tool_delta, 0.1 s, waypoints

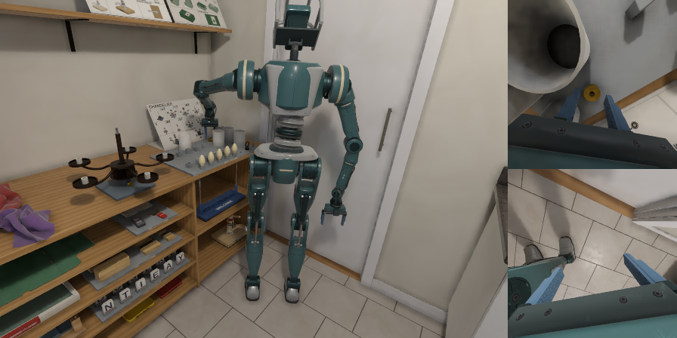R 512 939 1372, 0 100 0, 100 0 -3, 110. L -274 574 1818, 1 100 0, -100 1 -7, 44. Base. Camera 1421, 2 41 91, 100 -5 0

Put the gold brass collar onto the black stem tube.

R500501500499500499500 L500500520500499499500 B500500500
